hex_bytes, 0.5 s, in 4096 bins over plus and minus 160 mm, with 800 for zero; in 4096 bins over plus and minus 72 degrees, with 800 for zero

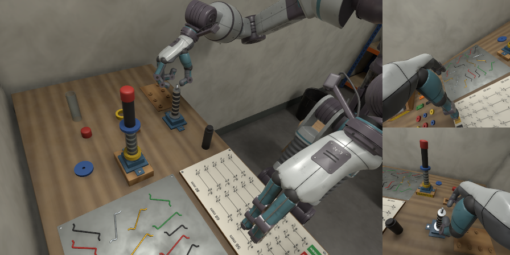R -4 497 710, 13 93 -35, -92 -2 -40, 19, tips 24 31 134, 26 86 135, 8 54 93. L 203 389 220, 0 100 0, 84 0 55, 119, tips 21 13 152, 30 -130 154, 6 -130 154. Base. Camera 644, 8 69 72, 99 -11 0

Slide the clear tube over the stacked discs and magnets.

7A97FC7D4800800800D6F800800800800800800800800800800800800800800800000800800800800800800800800800800800800
